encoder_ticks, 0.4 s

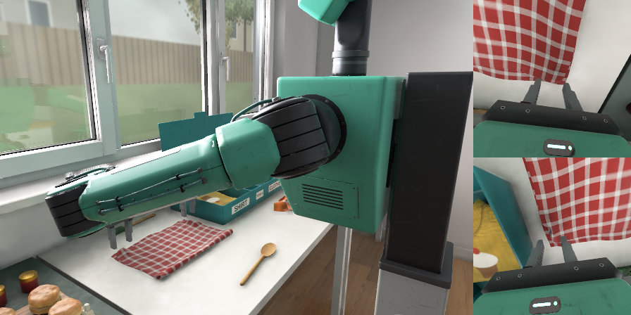R joints 75 24 -95 79 79 -76 57, 648 -101 48, 0 0 -100, 1 100 0, 36. L joints 68 30 -83 77 72 -82 46, 670 182 44, 0 0 -100, 1 100 0, 45. Torso joints 687. Base. Camera -148 732 543, 55 -80 -24, -82 -57 0
2904,2316,965,2942,2944,1178,2700,36,2819,2392,1109,2921,2867,1118,2572,45,687,0,0,2048

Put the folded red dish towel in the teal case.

2923,2331,976,3019,2944,1145,2758,43,2843,2364,1121,2906,2878,1086,2577,48,687,0,0,2048
